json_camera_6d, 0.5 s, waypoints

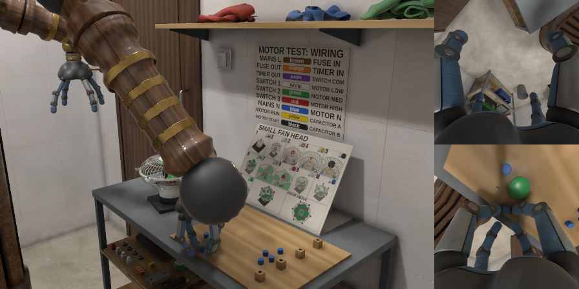R -46 287 1138, 1 96 29, 61 22 -76, 42, tips 0 -31 179, 30 0 179, 0 30 179, -30 0 179. L -569 -163 1661, 1 96 28, 77 17 -62, 195, tips 0 110 179, 110 0 179, 0 -110 179, -110 0 179. Base. Camera 634, -1 -96 -28
{"right": {"position": [-0.046, 0.287, 1.138], "rotation": [0.792, -0.183, 0.583, 0.611, 0.220, -0.760], "gripper": 0.042, "thumb": [0.000, -0.031, 0.179], "index": [0.030, 0.000, 0.179], "middle": [0.000, 0.030, 0.179], "ring": [-0.030, 0.000, 0.179]}, "left": {"position": [-0.569, -0.163, 1.661], "rotation": [0.641, -0.223, 0.734, 0.768, 0.174, -0.617], "gripper": 0.195, "thumb": [0.000, 0.110, 0.179], "index": [0.110, 0.000, 0.179], "middle": [0.000, -0.110, 0.179], "ring": [-0.110, 0.000, 0.179]}, "base": [0.000, 0.000, 0.000]}

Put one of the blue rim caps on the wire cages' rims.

{"right": {"position": [-0.046, 0.295, 1.142], "rotation": [0.787, -0.185, 0.588, 0.616, 0.216, -0.757], "gripper": 0.041, "thumb": [0.000, -0.029, 0.179], "index": [0.029, 0.000, 0.179], "middle": [0.000, 0.029, 0.179], "ring": [-0.029, 0.000, 0.179]}, "left": {"position": [-0.569, -0.163, 1.662], "rotation": [0.640, -0.223, 0.735, 0.768, 0.173, -0.617], "gripper": 0.195, "thumb": [0.000, 0.110, 0.179], "index": [0.110, 0.000, 0.179], "middle": [0.000, -0.110, 0.179], "ring": [-0.110, 0.000, 0.179]}, "base": [0.000, 0.000, 0.000]}
